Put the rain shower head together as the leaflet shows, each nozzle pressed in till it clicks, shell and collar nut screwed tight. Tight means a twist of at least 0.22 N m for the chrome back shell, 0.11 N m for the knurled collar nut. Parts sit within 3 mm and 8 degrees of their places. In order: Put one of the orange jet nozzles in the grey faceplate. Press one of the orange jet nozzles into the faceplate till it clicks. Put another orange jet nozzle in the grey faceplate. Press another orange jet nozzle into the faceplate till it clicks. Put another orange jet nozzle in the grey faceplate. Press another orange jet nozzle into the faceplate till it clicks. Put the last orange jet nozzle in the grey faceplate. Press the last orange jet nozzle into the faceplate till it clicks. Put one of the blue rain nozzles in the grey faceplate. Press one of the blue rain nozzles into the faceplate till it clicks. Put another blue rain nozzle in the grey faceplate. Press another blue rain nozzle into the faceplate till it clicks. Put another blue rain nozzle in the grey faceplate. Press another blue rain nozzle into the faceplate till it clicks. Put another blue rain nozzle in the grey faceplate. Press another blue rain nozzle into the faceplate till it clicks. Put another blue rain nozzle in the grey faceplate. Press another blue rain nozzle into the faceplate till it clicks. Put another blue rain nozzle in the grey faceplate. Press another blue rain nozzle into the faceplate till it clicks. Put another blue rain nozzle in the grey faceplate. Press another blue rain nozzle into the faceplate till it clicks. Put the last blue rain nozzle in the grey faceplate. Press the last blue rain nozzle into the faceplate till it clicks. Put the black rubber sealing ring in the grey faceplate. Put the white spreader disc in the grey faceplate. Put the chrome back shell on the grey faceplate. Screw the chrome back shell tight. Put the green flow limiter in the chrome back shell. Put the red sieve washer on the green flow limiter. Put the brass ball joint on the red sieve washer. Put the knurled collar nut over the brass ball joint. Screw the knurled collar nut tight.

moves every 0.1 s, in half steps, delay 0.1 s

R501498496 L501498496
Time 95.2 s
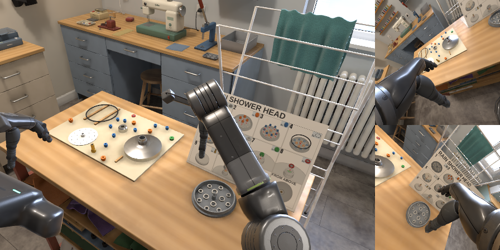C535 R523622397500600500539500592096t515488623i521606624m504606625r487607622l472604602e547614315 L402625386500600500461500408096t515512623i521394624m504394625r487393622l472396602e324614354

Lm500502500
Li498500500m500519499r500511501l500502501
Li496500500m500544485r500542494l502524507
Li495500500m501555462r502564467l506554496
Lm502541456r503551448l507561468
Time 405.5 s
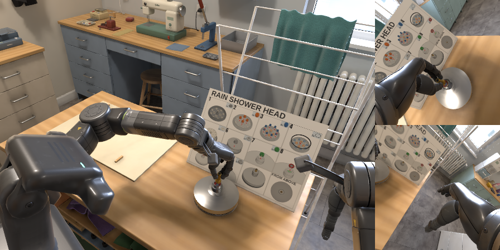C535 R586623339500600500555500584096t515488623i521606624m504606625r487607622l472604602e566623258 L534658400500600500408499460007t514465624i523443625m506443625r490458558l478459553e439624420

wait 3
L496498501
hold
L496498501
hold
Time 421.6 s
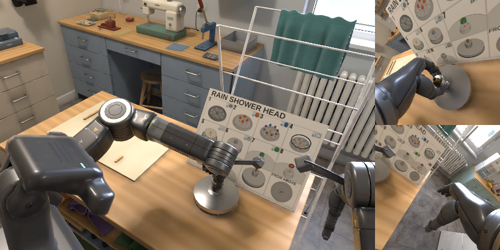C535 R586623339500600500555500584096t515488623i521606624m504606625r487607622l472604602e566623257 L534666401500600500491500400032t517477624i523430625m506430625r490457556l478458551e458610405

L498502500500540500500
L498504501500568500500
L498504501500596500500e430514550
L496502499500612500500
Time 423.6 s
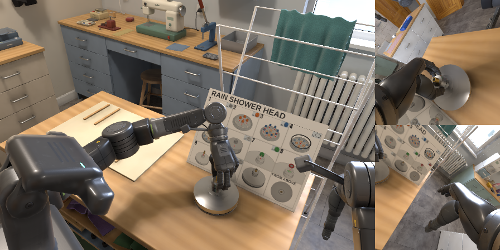C535 R586623339500600500555500584096t515488623i521606624m504606625r487607622l472604602e566623257 L534666401501600499471501596032t514477624i523431625m506431625r490457556l478458551e457634411

L498500500500498500500t501486497i500507498m500506499
L498500500500496500500t501494499i500503499m500503499
L496500499500494500500t500501500i500499500m500499500
L496500499500492500500
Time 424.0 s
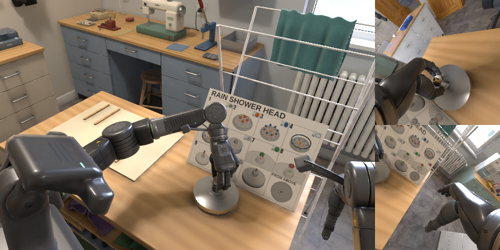C535 R586623339500600500555500584096t515488623i521606624m504606625r487607622l472604602e566623257 L534666401501600499469501595034t514479624i524430625m506430625r490457556l478458551e456634412

L496500499500480500500t500501500i500498500m500498500
L498498501500464500500t500501500i500497500m500498500
L498498501500436500500t500503500i500496500m500496500e440502534
L496498501500410498500t501505500i500495500m500495500r500501502l500501501
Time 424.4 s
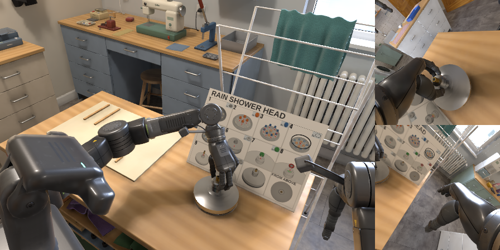C535 R587623339500600500555500584096t515488623i521606624m504606625r487607622l472604602e566623257 L534667401500600500438500578040t514481624i524426625m506427625r490457556l478458551e449635416

L494496499500400498500t501503500m500495500r500502506l501502505
L496494499499400498500r500501504l500501504
L499496498499404498500i500499500r500501503l500501503e457466514
L499498498498406500500r500500502l500500502
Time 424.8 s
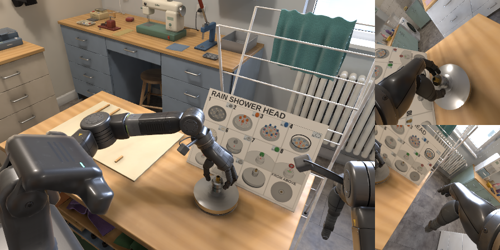C535 R586623339500600500555500584096t515488623i521606624m504606625r487607622l472604602e566623257 L534667401500600501404500527046t515484624i524423625m506423625r490459561l478460555e435631422

L499498498498408500500e500480498
L498498500498402500500m501500500r500500502l501500502
L500498500500398500500r500500502
L500496500500394500500r500500502l501500502
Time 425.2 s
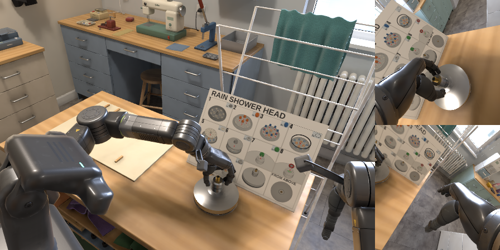C535 R586623339500600500555500584096t515488623i521606624m504606625r487607622l472604602e566623257 L534667401500600500413500451046t515484624i524423625m507423625r490459564l478460558e438627421

L499498498500394500500r500500502
L498498500500394500500e577472457
L498498500500392502500
L496498499500394502500r500501501e584466439
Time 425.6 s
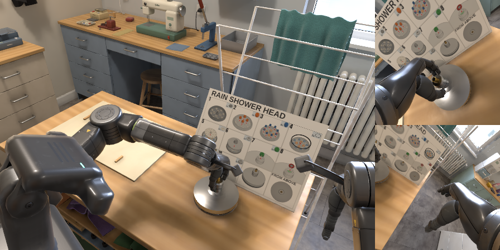C535 R586623339500600500555500584096t515488623i521606624m504606625r487607622l472604602e566623257 L534666401501600500461500408046t515484624i524423625m507423625r490459565l479460559e452622413

L496498499500416502500l500501501e564458444
L496494499502456500500
hold
hold
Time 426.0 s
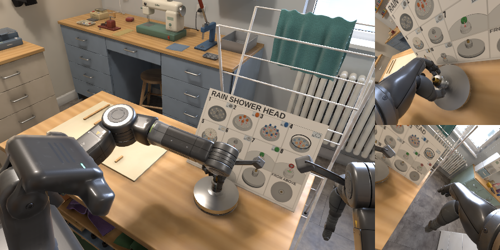C535 R587623339500600500555500584096t515488623i521606624m504606625r487607622l472604602e566623257 L534666401501600501499501400046t515484624i524423625m507423625r490460566l479461560e460616406

hold
L498496500500502502500t500495500i500504500m500505500
L498494500500504500500
L498492500500506500500i500504500m500505500
